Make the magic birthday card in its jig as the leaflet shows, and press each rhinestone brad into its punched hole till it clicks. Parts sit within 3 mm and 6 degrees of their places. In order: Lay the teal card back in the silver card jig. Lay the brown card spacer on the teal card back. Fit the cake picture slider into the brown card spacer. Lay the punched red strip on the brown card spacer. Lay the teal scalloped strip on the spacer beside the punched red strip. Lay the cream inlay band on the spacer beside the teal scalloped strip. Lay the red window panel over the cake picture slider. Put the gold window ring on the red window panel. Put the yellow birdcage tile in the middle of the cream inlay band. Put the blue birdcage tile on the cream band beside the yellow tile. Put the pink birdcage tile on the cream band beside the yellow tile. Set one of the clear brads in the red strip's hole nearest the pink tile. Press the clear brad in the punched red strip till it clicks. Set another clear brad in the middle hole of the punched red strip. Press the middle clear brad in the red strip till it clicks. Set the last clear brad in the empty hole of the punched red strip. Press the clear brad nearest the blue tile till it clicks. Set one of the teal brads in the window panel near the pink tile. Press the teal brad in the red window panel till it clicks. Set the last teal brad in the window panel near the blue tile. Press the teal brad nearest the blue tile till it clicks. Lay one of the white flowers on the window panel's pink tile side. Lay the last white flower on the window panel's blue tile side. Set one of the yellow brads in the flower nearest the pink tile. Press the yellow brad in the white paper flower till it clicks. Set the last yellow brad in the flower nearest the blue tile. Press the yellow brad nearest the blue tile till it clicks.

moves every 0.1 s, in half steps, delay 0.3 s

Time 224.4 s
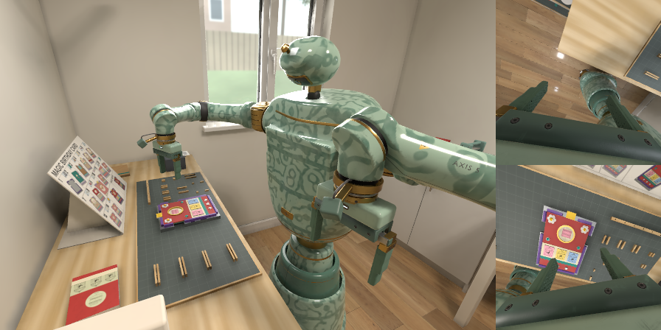C522 R427595454499600499419500558080e448547523 L542577332500600501443500582110e609541310

hold
hold
hold
hold
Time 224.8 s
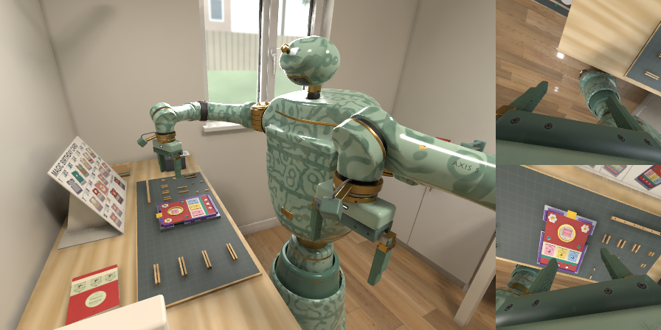C522 R427595454500600500419500558080e448547523 L542577332500600501443500582110e609541310

hold
hold
hold
hold
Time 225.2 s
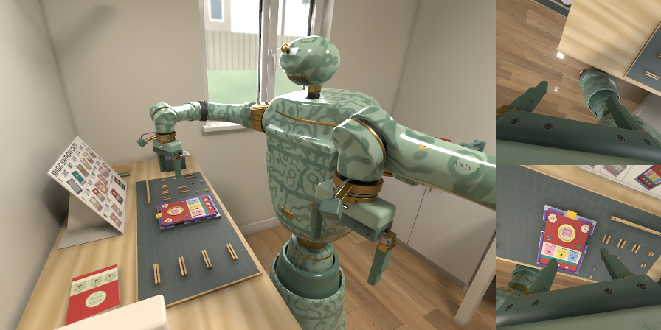C522 R427595454500600500419500558080e448547523 L542577332500600501443500582110e609541310

hold
hold
hold
hold
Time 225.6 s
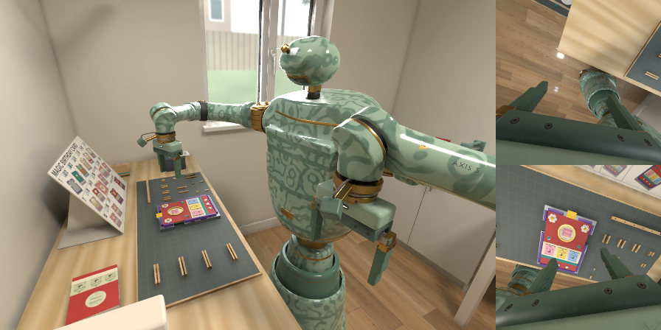C522 R427595454500600500419500558080e448547523 L542577332500600501443500582110e609541310

done
